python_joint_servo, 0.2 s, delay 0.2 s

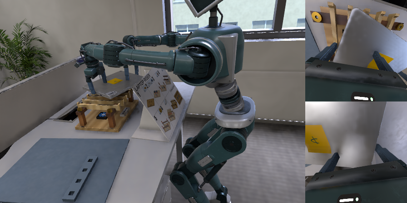R joints 85 25 -79 83 -89 93 -124, 513 -77 188, -3 14 -99, 2 -99 -14, 110. L joints 101 20 -105 57 110 -81 37, 604 132 199, 2 -13 -99, 4 -99 14, 110. Torso joints 345. Base. Camera -131 1014 605, 39 -81 -43, -92 -39 -9
right.servo_j([1.490, 0.445, -1.373, 1.446, -1.561, 1.616, -2.161])
right.gripper.move(0.110)
left.servo_j([1.761, 0.349, -1.836, 1.000, 1.927, -1.408, 0.650])
left.gripper.move(0.110)
torso.move(0.345)
base.move(0.000, 0.000, 0.000)

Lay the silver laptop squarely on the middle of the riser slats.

right.servo_j([1.492, 0.436, -1.360, 1.460, -1.558, 1.588, -2.175])
left.servo_j([1.761, 0.336, -1.817, 1.008, 1.960, -1.401, 0.678])
base.move(0.002, 0.004, 0.095)
